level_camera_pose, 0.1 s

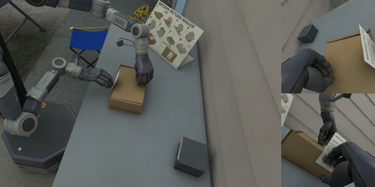R -46 791 678, 71 70 -12, 69 -72 -11, 27, tips 15 27 124, 21 67 125, 4 70 126, -12 68 122, -28 69 109. L 103 753 684, -2 100 -7, -34 6 94, 4, tips 16 -39 123, 21 -59 125, 4 -57 124, -12 -61 122, -28 -63 109. Base. Camera 1663, 12 77 62, 99 -15 0
R489698419571570488569428489027t500500500i500500500m500500500r500500500l500500500 L526688421498600493466506594004t500500500i500500500m500500500r500500500l500500500 B500500500

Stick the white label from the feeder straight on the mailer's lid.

R488698420573567488567426489027i500501500m500499499 L526689421498600494466505594015t499507502i500499500m499495502
